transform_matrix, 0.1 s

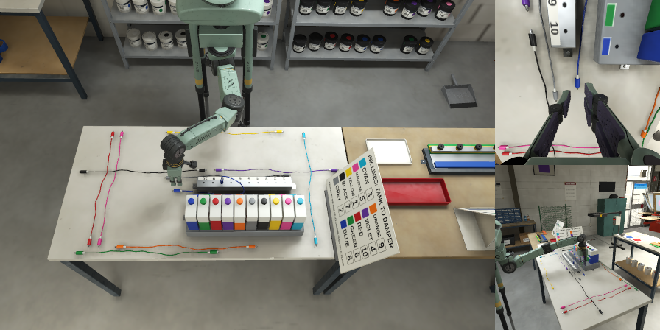R 846 -186 115, 0 -9 -100, 100 -1 0, 24. Base. Camera 1556 51 1434, -51 4 -86, 3 100 3
matrix: 0.009 1.000 0.001 0.846 0.996 -0.009 -0.089 -0.186 -0.089 0.002 -0.996 0.115; gripper: 0.024
base: 0.000 0.000 0.000

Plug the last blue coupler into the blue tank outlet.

matrix: 0.009 1.000 0.000 0.846 0.996 -0.008 -0.091 -0.184 -0.091 0.001 -0.996 0.102
